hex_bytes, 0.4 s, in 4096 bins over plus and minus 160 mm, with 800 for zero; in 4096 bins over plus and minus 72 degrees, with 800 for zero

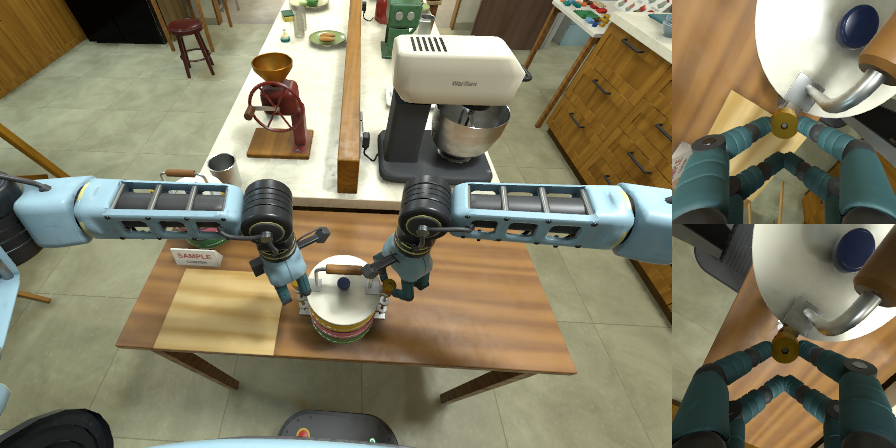R 121 518 253, 0 100 0, -51 0 86, 18, tips 19 -16 129, 19 18 130, -19 5 127, -19 -5 127. L -92 517 244, -1 100 0, 50 0 -86, 18, tips 19 17 130, 19 -17 130, -19 -5 126, -19 5 125. Base. Head 4 53. Camera 682, 0 80 60, 100 0 0

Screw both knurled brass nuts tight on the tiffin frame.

8167A48017FC800ABFF898008008008008008008008008008008008008177958027FF800AC3F87800800800800800800800800800800800800800800800800800
